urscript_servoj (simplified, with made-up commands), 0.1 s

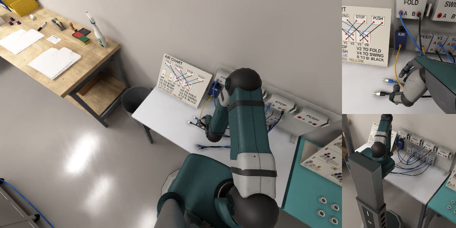R joints -28 70 124 -57 56, 429 237 951, 3 58 -81, 96 -24 -13, 13, tips 17 27 107, 17 66 108, 6 43 74. Torso joints 915. Base. Camera -6 204 1846, 38 22 -90, 50 -86 0
servoj([-0.4873, 1.2216, 2.1658, -1.0021, 0.9779])
rq_move(221)
set_thumb([0.017, 0.027, 0.107])
set_index([0.017, 0.066, 0.108])
set_middle([0.006, 0.043, 0.074])
set_torso([0.915])
set_base([0.000, 0.000, 0.0000])

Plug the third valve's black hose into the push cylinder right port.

servoj([-0.5071, 1.3668, 2.1122, -1.1400, 0.8714])
rq_move(220)
set_thumb([0.017, 0.028, 0.106])
set_middle([0.006, 0.044, 0.074])
